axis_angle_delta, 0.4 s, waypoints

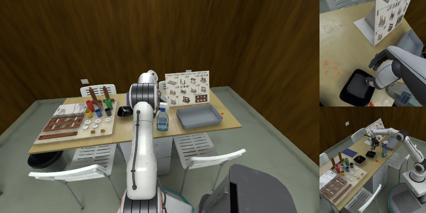R 310 -656 75, 26 27 -93, -65 -66 -38, 38, tips 22 36 177, 33 95 178, 9 96 178, -14 57 94, -31 55 85. Base. Head -68 39. Camera -28 74 754, 28 -72 -64, -93 -37 0

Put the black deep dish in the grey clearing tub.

position: 0.8 1.0 -3.9; rotation: 0.10 -0.09 0.99 0.5; gripper: 2.5; thumb: 0.0 0.7 0.0; index: 0.0 -0.8 0.0; middle: 0.0 -0.9 0.0; ring: 0.0 0.0 0.0; little: 0.0 0.0 0.0
base: 0.0 0.0 0.0
head: 0.1 0.0
